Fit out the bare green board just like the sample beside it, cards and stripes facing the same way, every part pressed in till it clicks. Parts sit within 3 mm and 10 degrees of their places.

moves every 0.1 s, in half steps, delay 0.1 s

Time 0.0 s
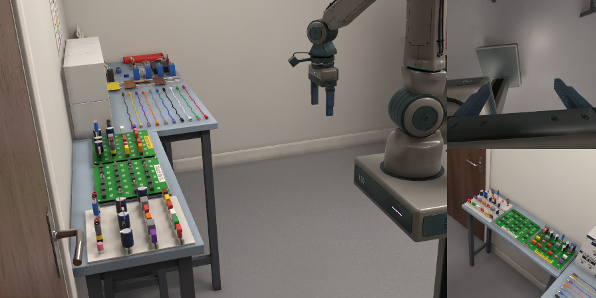C521 R569627643500600500479500598110e624518596

hold
B501500497
B502500487
B504500474
B506500459
R500500502 B508500448
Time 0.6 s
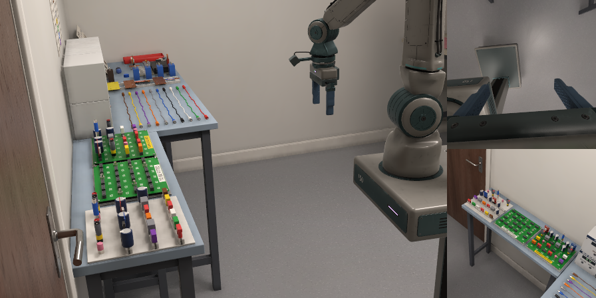C521 R571627646500600500484500599110e624518596

B510499438
B511499430
B512499424
B513499421
B513499419
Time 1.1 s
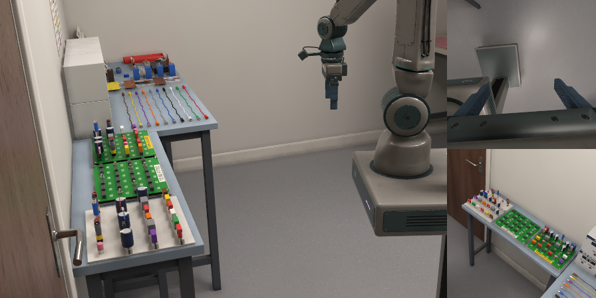C521 R580627659500600500508500600110e620518598

R500500500 B513499419
B512499422
B512499428
B510499435
B509499444
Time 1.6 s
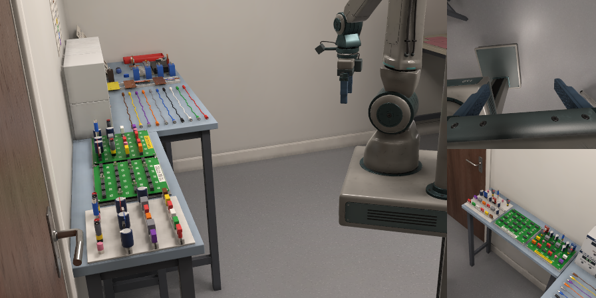C521 R595627672500600499535500594110e616518602

B507499455
B505500468
B503500481
R500500500 B503500494
R499500499 B509500506
